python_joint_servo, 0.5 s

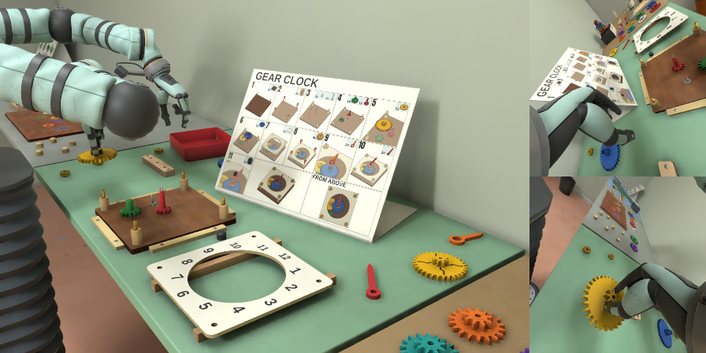R joints 61 52 -67 137 70 -72 54, 326 -36 108, 0 0 -100, 43 90 0, 9, tips 13 24 104, 13 55 105, 5 37 57. L joints 91 30 -79 86 94 -54 29, 506 -88 153, 0 -1 -100, -46 89 -1, 21, tips 13 -16 104, 13 -62 106, 6 -36 62. Torso joints 264. Base. Camera 29 -1195 461, 51 78 -36, 83 -56 -2
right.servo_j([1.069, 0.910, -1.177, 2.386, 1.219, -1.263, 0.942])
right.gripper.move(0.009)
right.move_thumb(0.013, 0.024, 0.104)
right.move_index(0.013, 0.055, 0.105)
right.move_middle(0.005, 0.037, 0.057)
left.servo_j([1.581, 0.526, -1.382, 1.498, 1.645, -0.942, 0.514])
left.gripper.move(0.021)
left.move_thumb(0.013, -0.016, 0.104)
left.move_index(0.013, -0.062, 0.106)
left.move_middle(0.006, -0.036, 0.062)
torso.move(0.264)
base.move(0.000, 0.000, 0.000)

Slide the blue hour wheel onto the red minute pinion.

right.servo_j([1.123, 0.948, -1.129, 2.377, 1.263, -1.342, 1.129])
right.gripper.move(0.000)
right.move_thumb(0.012, 0.029, 0.104)
right.move_index(0.014, 0.050, 0.104)
left.move_thumb(0.013, -0.015, 0.105)
left.move_index(0.013, -0.063, 0.106)
left.move_middle(0.006, -0.037, 0.063)
